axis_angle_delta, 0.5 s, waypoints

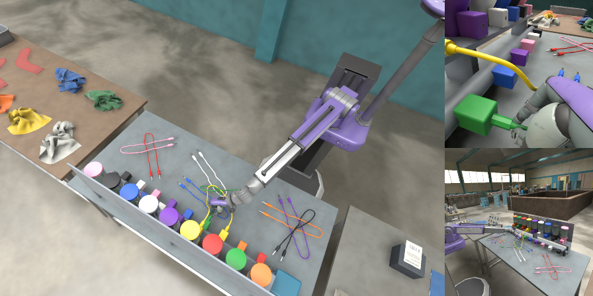R 830 -307 50, 54 0 -84, 2 -100 1, 0, tips 10 42 120, 17 54 120, 7 33 70, -8 28 65, -17 31 56. Base. Camera 1204 -95 1309, -50 -25 -83, -52 85 6

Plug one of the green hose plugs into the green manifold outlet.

position: 1.4 1.2 0.5; rotation: -0.16 -0.56 0.81 1.0; gripper: 0.0; thumb: 1.0 2.8 -1.6; index: 0.8 -3.5 -2.0; middle: 0.0 0.0 0.0; ring: 0.0 0.0 -0.1; little: 0.0 0.0 0.1
base: -0.1 0.0 -0.1
